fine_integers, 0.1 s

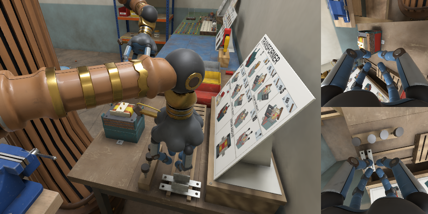R 710 -218 112, -4 11 -99, 76 64 5, 21, tips 0 -20 179, 20 0 179, 0 20 179, -21 0 178. L 448 102 186, 6 -71 -70, -74 44 -50, 35, tips 0 28 179, 27 0 179, 0 -28 179, -28 0 178. Base. Camera 788 -573 542, -27 77 -58, 95 32 0
71006,-21781,11209,-12876,-27727,-1358,2072,0,-2038,17853,2042,13,17894,-37,1994,17865,-2062,12,17849,44782,10238,18576,11223,-24314,10460,3549,0,2752,17873,2691,-18,17851,-5,-2757,17861,-2763,6,17838,0,0,0

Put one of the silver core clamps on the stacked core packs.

72689,-22197,10113,-11514,-28997,-315,2071,0,-2046,17854,2051,13,17892,-38,1982,17867,-2052,12,17851,44772,10258,18566,11220,-24316,10465,3604,0,2731,17876,2769,12,17885,19,-2763,17860,-2735,-7,17874,8,1,0
